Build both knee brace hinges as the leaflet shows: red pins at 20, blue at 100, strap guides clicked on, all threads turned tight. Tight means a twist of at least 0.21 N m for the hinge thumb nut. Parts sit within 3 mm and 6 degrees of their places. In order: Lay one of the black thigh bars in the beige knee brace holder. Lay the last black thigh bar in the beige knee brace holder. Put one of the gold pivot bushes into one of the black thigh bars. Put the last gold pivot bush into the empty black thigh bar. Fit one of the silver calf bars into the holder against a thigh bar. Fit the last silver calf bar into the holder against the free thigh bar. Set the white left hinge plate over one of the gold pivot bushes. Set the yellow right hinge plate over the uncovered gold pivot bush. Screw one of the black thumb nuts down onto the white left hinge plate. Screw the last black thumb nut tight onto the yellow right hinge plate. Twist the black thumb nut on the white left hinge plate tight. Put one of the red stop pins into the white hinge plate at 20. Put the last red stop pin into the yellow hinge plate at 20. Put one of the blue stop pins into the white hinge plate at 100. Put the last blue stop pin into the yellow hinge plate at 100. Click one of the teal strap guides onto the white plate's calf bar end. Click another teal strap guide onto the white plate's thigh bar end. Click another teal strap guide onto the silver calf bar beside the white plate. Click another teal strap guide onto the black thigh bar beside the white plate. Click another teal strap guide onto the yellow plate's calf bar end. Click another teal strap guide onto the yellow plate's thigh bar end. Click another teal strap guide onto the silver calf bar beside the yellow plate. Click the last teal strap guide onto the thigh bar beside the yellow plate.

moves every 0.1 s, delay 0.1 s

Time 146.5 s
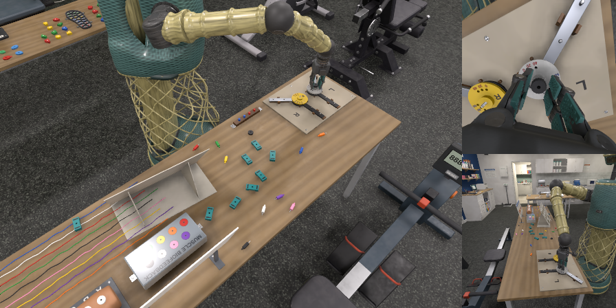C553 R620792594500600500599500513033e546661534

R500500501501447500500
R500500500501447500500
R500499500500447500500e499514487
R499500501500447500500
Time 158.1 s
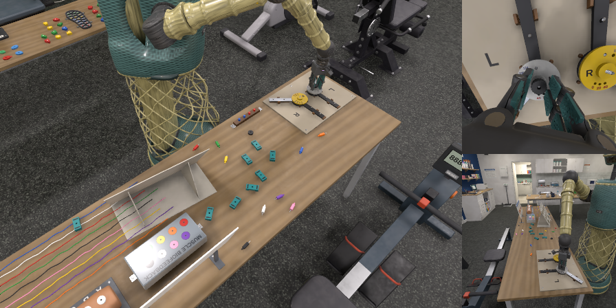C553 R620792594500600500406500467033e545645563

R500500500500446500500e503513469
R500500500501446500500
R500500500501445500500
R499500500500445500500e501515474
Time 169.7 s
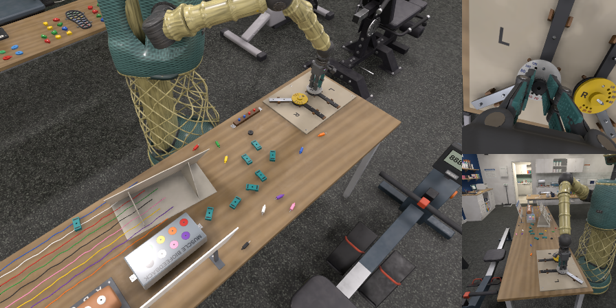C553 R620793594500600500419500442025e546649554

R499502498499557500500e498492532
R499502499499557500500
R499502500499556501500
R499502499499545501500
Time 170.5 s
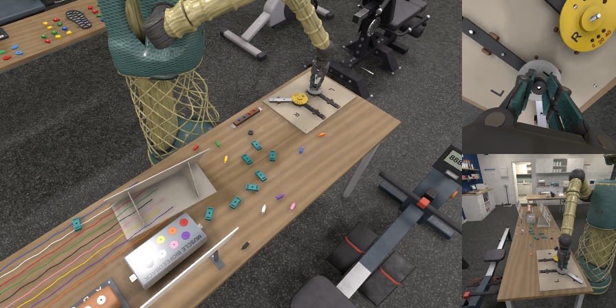C553 R620793594501600500413501549024e544643575

hold
R498502498
R498502498500500501514
R498502498
hold
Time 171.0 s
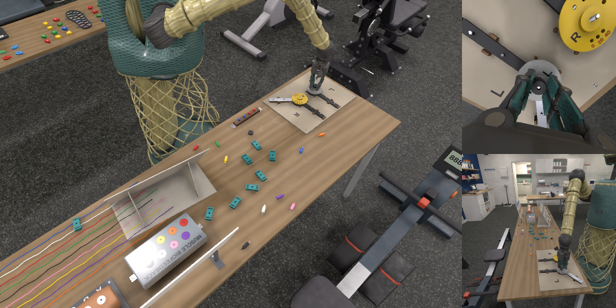C553 R620793594501600500413501549034e544643575

hold
hold
hold
R499494501
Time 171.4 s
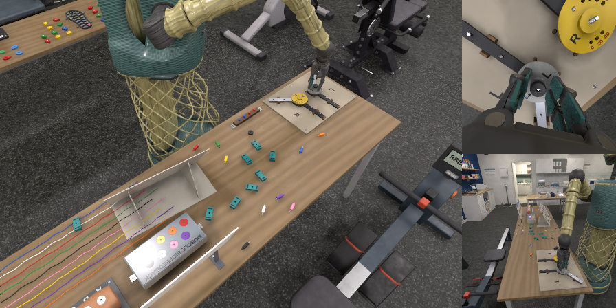C553 R620793594500600500413500549038e544643575

R499487501e496490495
R498476499500499500500
R496470496500497500508
R490475491501492500500
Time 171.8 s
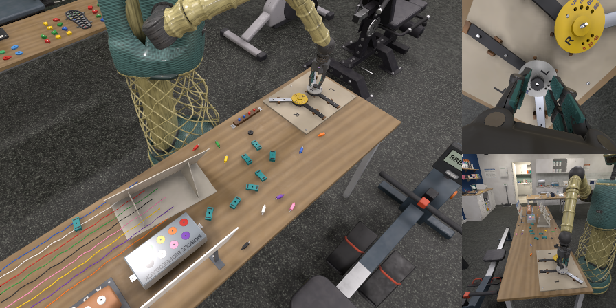C553 R619786593500600500412500548038e543639573

R483484486501486500500
R474493477500479500500
R467498471500473500500
R461499466500469501500e489484457
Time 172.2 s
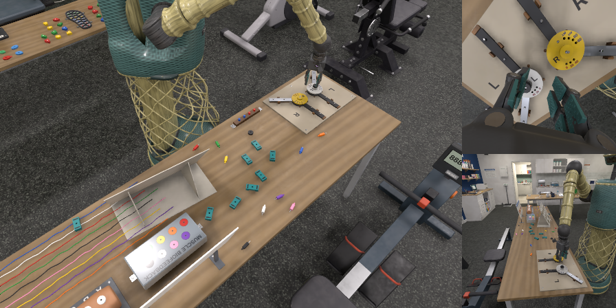C553 R610780585501600500403501524046e538629565

R458500464500467501500e487485453
R459500463500466500500e485486455
R461500466500468500500e485488459
R467499472500473501500e486491465
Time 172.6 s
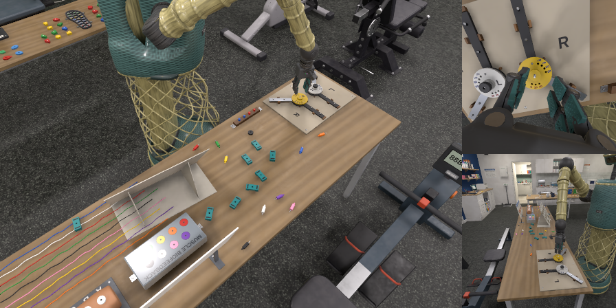C553 R592780570501600500403501474046e532622547

R474500477499479501500e489494473
R482501484499486501500e493497482
R490500491500491501500
R496499497
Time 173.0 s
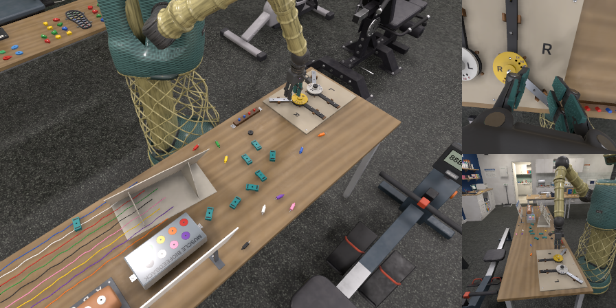C553 R581780562500600500415500448046e526619534

hold
R500500500
hold
hold
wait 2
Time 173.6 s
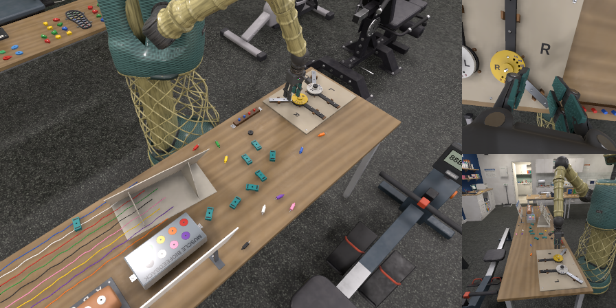C553 R581780561500600500416500446046e526619533

R499500500
hold
R500500500
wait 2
B499500495
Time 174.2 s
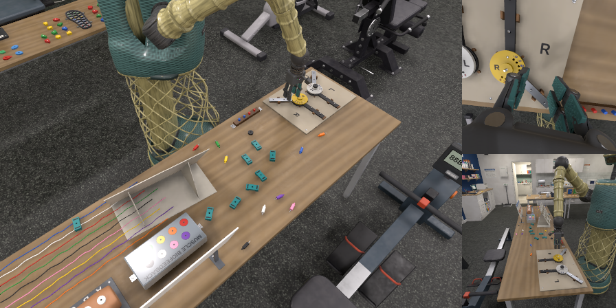C553 R581780561500600500416500446046e526619533

B496500482
B493500467
R498499498 B491500461
B493500468
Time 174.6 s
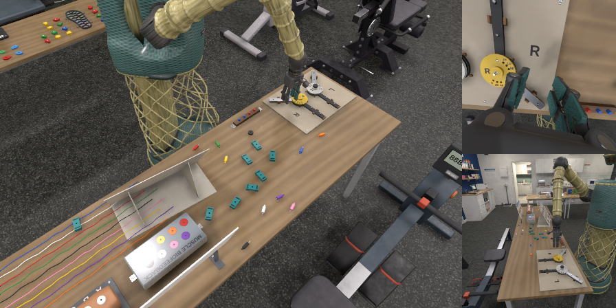C553 R576781553499600500413499451046e519619528

B497500484
R502501503
hold
hold
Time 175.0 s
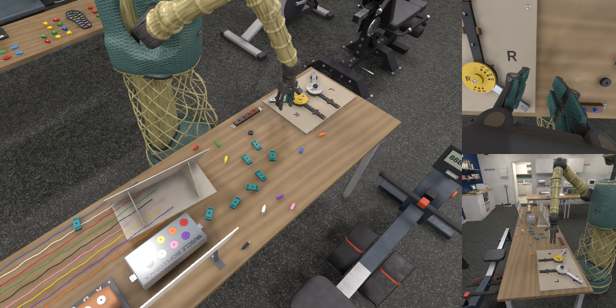C553 R569780544500600501410500456046e511619522

hold
hold
hold
hold
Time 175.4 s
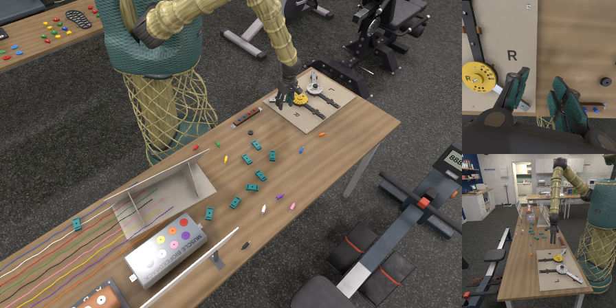C553 R569780544500600500410500456046e512619522

R500499500
hold
R500500500
R497500499500498500500
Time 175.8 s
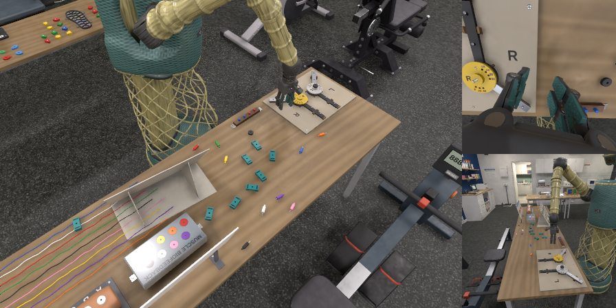C553 R569780544500600500410500456046e512619522

R493500496500495500500
R487500491500490499500
R479500486500485499500
R470499479500478500500
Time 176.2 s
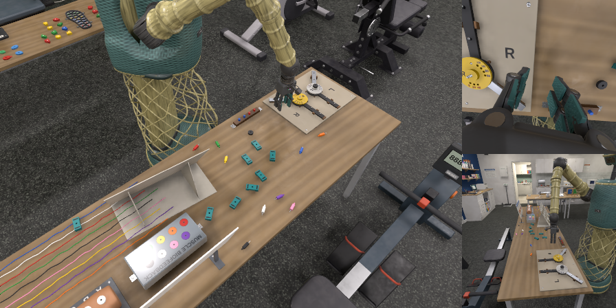C553 R566781542500600500414500449046e510618520

R462499474500472500500e477495467
R457499470500468500500e472495462
R455500469499466500500e470496462
R456500469499467501500e468497463
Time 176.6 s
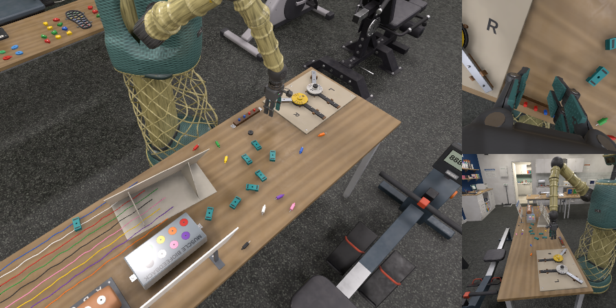C553 R550780531501600501441501419046e500616507

R459500472500469501500e469498466
R466502477500474501500e475500472
R474506482499480500500e484502481
R483515489499488500500e501508493
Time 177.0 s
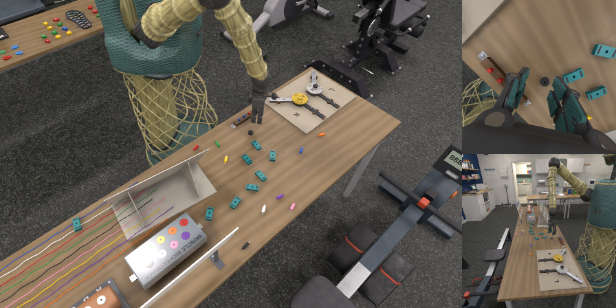C553 R532781519500600501484501401046e487615492

R491522494500494501500e515512503
R497522498500497501500e519512507
R500515500e515509507
R500507500e509504505
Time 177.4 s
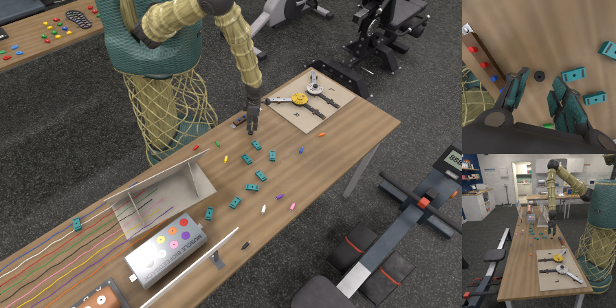C553 R527789516500600500497500400046e490619491

Re503501502
hold
hold
hold
R499505500
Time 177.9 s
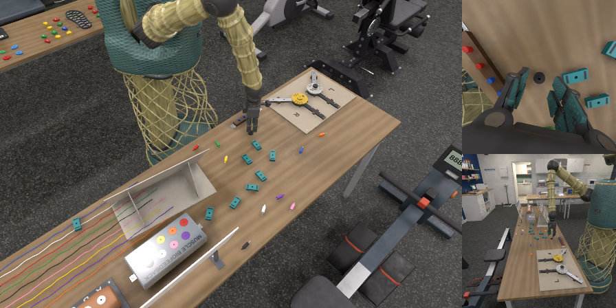C553 R527791516500600500497500400046e492620492

R498511500500500500492
R499518500e519511511
R500522500e523513514
R499520500e521513513
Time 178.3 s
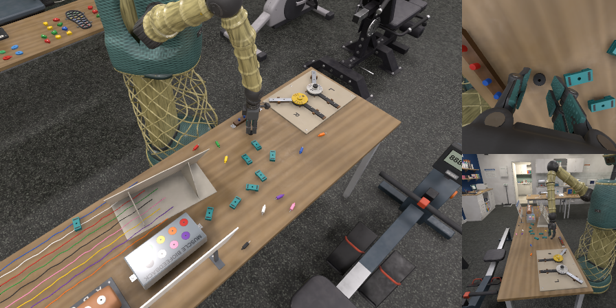C553 R527795516500600500497500400038e497623495

R500513500e515509511
R500506500e508504507
Re503501503
hold
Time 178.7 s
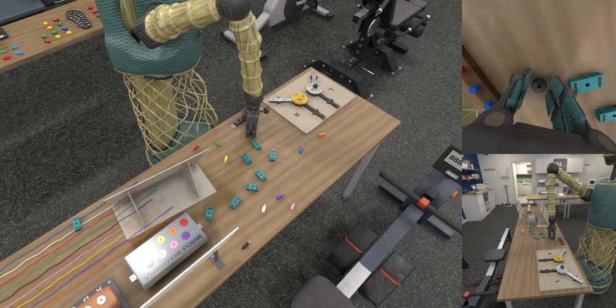C553 R526802516500600500497500400038e504627499

R500500500500500500462
Re500500500
Re500500501
Re500500501
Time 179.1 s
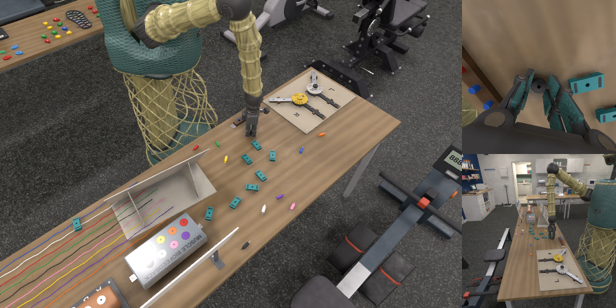C553 R526802516500600500497500400024e504627499

Re500500500
Re500500500
Re500500500
Re500500500
Re500500500
Re500500500
Re500500500
R500499500
R500493500
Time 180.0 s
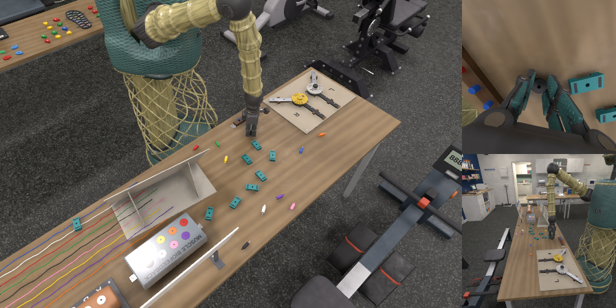C553 R527802516500600500497500400024e504627499

R500485501
R501473502499498500500
R503463504499494500500e464479479
R509460509500486500500
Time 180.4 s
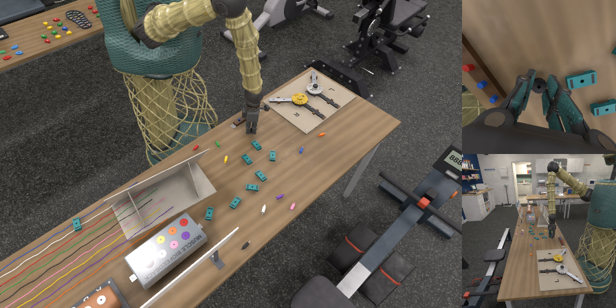C553 R527795516500600500498500400024e498622497

R513466512501478500500
R519478516500470501500
R523489520500465501500e497511487
R524496521500464500500e505516489
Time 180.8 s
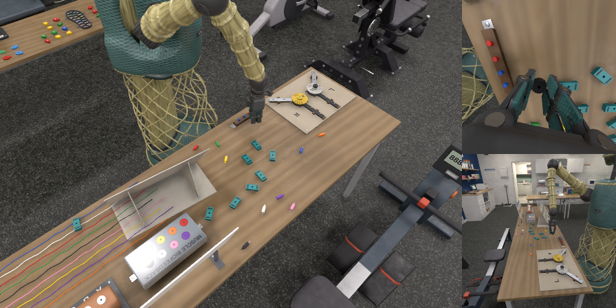C553 R532781521500600500530500405024e485618488

R523499520501464499500e508517492
R523500520501463500500e511516496
R523500521500463500500e513517498
R524499522500463499500e513516499
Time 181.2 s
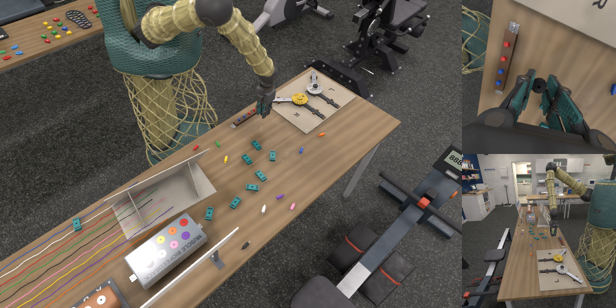C553 R543780529499600500576500435024e489625485

R523499521501463499500e513516500
R522499520501463500500e513516500
R523499520500463500500e514516501
R523500521500464499500e515517503
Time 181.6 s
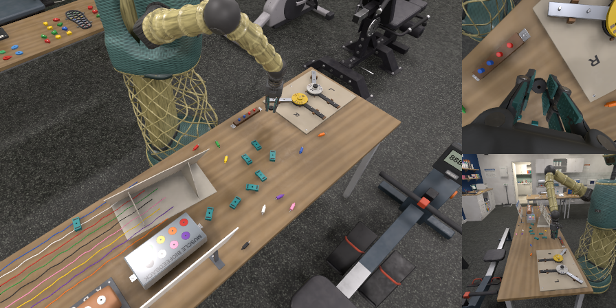C553 R553780538500600500599500486024e494632485

R523500521500464499500e514516504
R523499520500463500500e514516505
R523499520500463500500e515516506
R523499520501464500500e515516506
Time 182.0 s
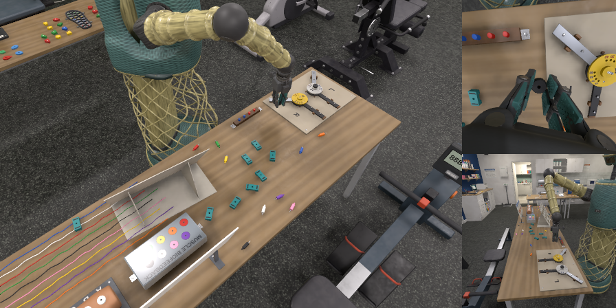C553 R564780547500600499591501541024e501639487

R523500520501464500500e515516507
R523500521500463499500e515517508
R523499521500463499500e515516509
R523499520500463500500e515516509
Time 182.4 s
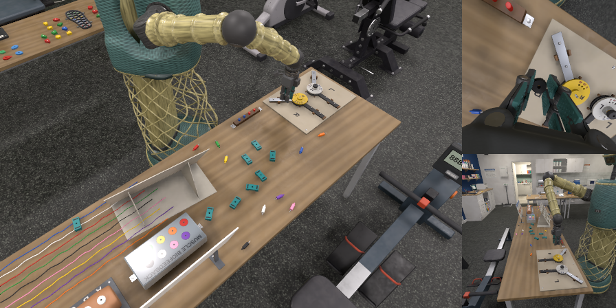C553 R574779556500600500556501583024e508646490

R523499520501463500500e514516509
R523500520501464499500e514516510
R522500520500464499500e514516511
R521499519500466500500e513515511
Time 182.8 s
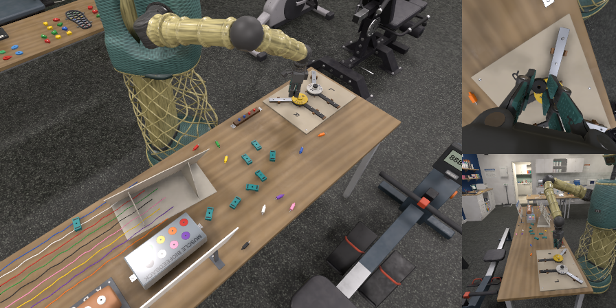C553 R585779564500600500503500600024e515653494

R518501517500471500500e512514511
R513508512500479499500
R508514506500488499500
R503517503501495500500
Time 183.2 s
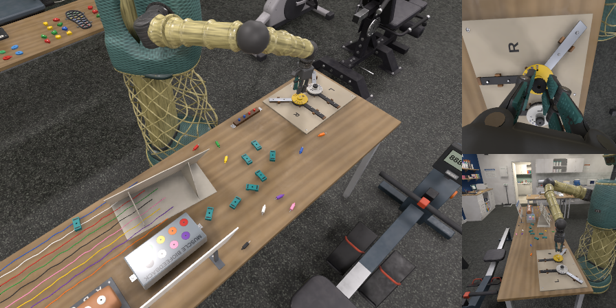C553 R593781571500600499461500592024e520660499

R500515501
R499508500
hold
hold
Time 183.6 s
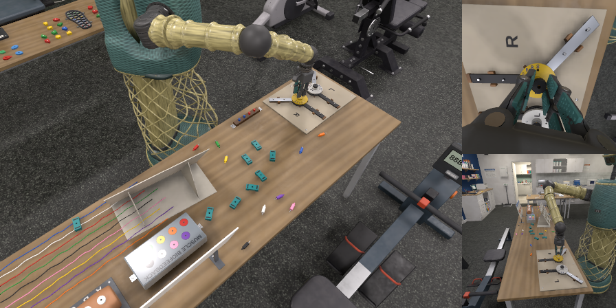C553 R593787572500600500457500590024e522664500

hold
hold
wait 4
R503502502
R505503503
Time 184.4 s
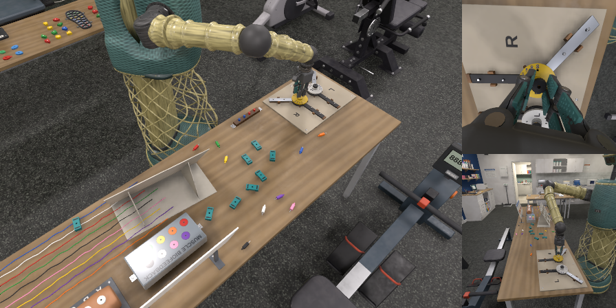C553 R593787572500600500457500590024e522664500

R506503503
R506503503
R503504502
R500506501
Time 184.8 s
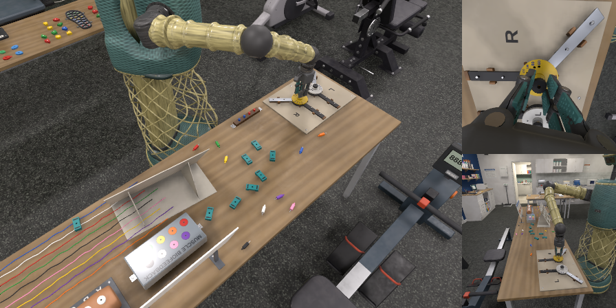C553 R596788573500600500457500590024e524665502

R500507500
R500507500e502505501
R500504501e501504500
Re501504500
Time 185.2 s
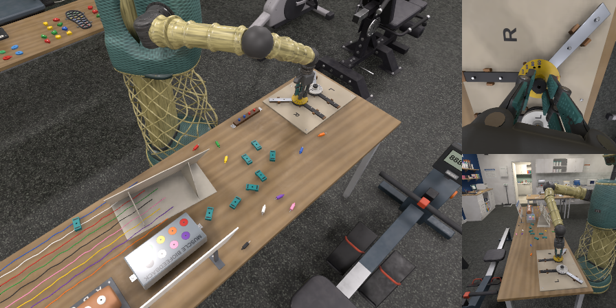C553 R596791573500600500457500590024e525667502

R500501500500500500500
hold
R500501500500503500500
R500501500500522500500
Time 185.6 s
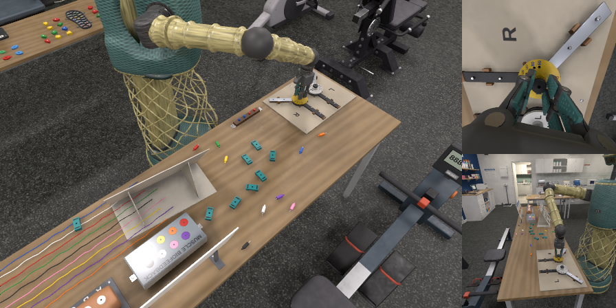C553 R596791573500600500457500590024e525668502

R500501500500542500500e505477520
R500501500499551500500
R500501500499552500500
R499501500500552500500e503485516
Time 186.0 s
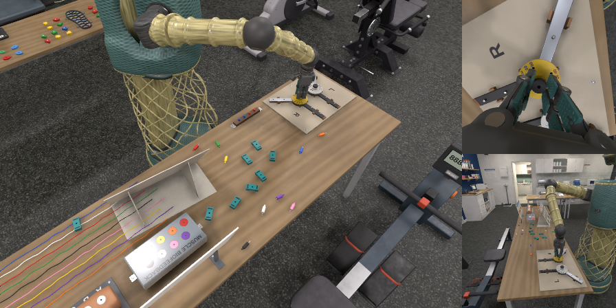C553 R596791573500600500507500600024e526660509

R499501499500552500500
R499501500499553500500e503484519
R500501501499554500500
R500502500500554500500
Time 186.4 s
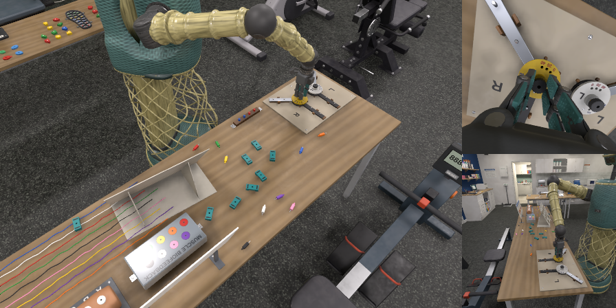C553 R596791573500600500577500564024e527653516

R500502500500555500500
R500502500499555500500e503484527
R500502500499554500500
R500502500500555500500
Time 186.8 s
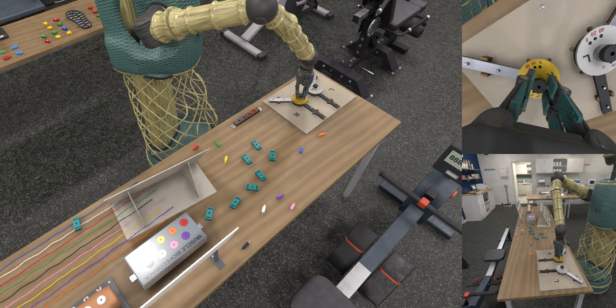C553 R596791573500600500599499486024e529645527

R500502500500555500500
R499502500500554501500
R499502500500554501500
R499502500500552501500e502492531
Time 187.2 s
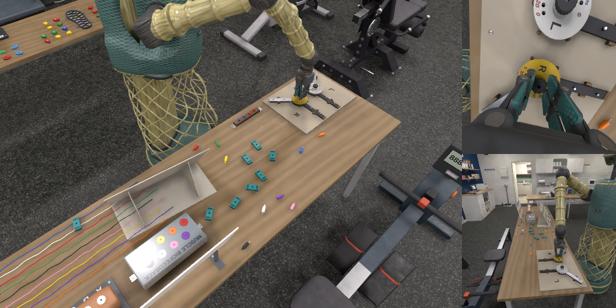C553 R596791573501600500557500418024e530638540

R500502500500549501500e501495524
R499503500500548501500e501496524
R499503500500550500500
R499503500500553501500e501497531
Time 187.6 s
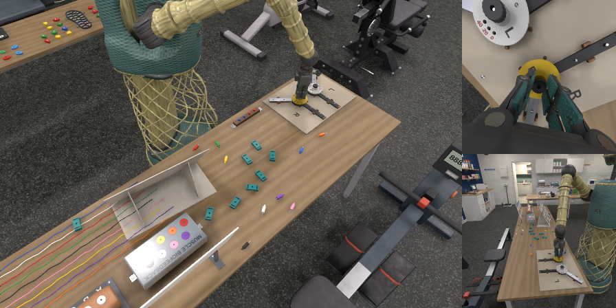C553 R596791573501600500484500401024e530635553

R499503501500555501500
R499503500500555500500
R499503500500555500500e500501533
R499503500500553501500
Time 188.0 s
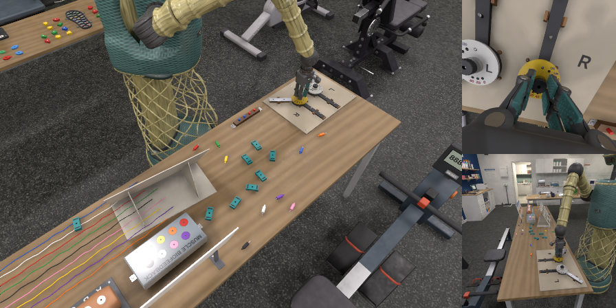C553 R596791573501600500417501445024e530633567

R500503500500549501500e499503525
R500503500499544500500e500503513
R499503500500528500500
R499503500500511500500
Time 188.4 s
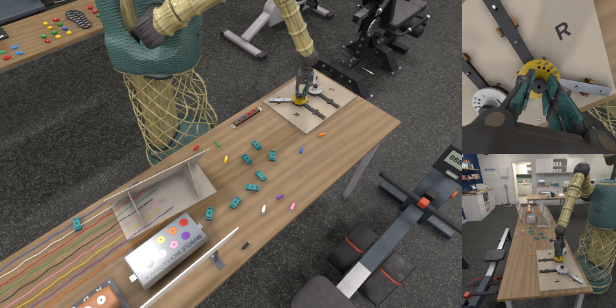C553 R596791573500600500401500517024e529633577

hold
hold
R500503501500500500510e502502496
R499503501500497501509e502502489
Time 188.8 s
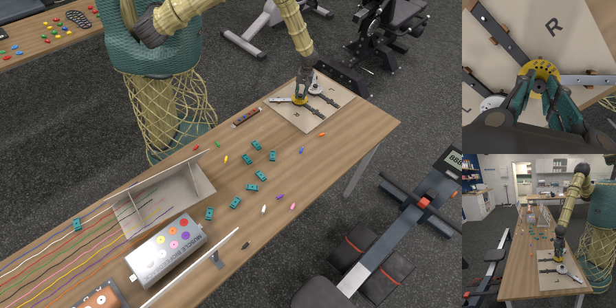C553 R596791573501600500404501527024e529633578

R499503501500481501500e502502479
R500500500500463500500
R500498500500453500500
R500499501500449500500
